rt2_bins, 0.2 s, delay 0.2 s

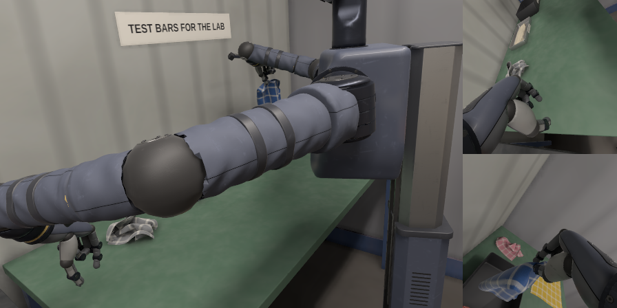R 377 -742 357, -13 -34 -93, -32 -87 37, 0, tips 11 37 124, 19 51 126, 6 45 63, -11 43 56, -22 42 51. L 544 367 134, -7 0 -100, -2 100 0, 21, tips 15 -22 124, 15 -73 125, 6 -43 74, -10 -40 66, -21 -39 59. Base. Camera 83 809 530, 29 -90 -31, -96 -28 -9

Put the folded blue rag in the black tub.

0 124 124 118 129 127 120 255 128 128 128 128 128 128 128 128 128 128 128 128 128 128 128 128 128 128 128 128 128 198 128 128 128 128 128 128 128 128 128 128 128 128 128 128 128 128 128 128
